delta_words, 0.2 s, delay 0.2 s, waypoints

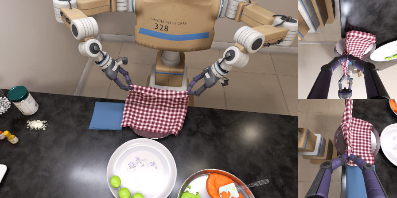R -86 719 597, 56 83 -7, -12 0 -99, 0, tips 0 -6 147, 0 9 149. L 173 719 566, -56 83 2, -3 0 -100, 0, tips 0 8 148, 0 -8 148. Camera 867, 0 81 59, 100 0 0

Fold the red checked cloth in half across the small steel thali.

R left 16 down 32 near 69 ccw 1 open 1t500530481i500457470 L left 20 down 31 near 75 ccw 1 tipleft 1t500474485i500535478
